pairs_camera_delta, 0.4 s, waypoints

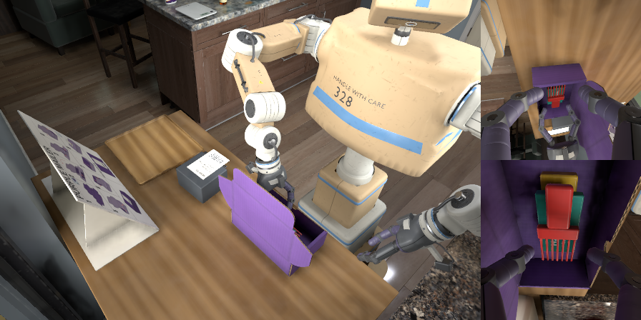R 105 144 910, 22 84 49, 74 -47 48, 61, tips 0 -39 146, 0 39 147. L 282 194 734, -47 47 75, -65 39 -65, 40, tips 0 28 146, 0 -28 147. Base. Camera 830, 1 -71 -71

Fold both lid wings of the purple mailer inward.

R: position x=+2 y=-18 z=-16 rotation rx=+0.2 ry=+0.0 rz=-0.1 grip=+1 thumb thumb_x=+0 thumb_y=+0 thumb_z=+0 index index_x=+0 index_y=+1 index_z=+0 | L: position x=+0 y=+0 z=+0 rotation rx=-0.1 ry=+0.0 rz=+0.0 thumb thumb_x=+0 thumb_y=+0 thumb_z=+0 index index_x=+0 index_y=+0 index_z=+0 | base forward=+0 left=+0 turn_left=+0.0
